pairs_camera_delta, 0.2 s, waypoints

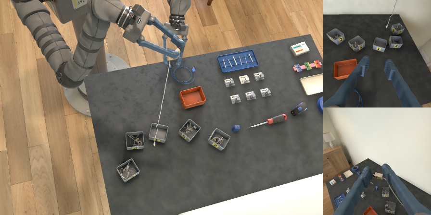R 46 -182 951, 86 47 19, -39 85 -36, 25. L 45 -193 1316, -10 94 32, -99 -8 -8, 36. Camera 2226, 10 -34 -93

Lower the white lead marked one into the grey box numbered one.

R: position x=+0 y=-13 z=+39 rotation rx=+0.7 ry=-1.6 rz=-1.1 grip=-25 | L: position x=-37 y=+38 z=+3 rotation rx=+0.0 ry=+0.8 rz=+2.1
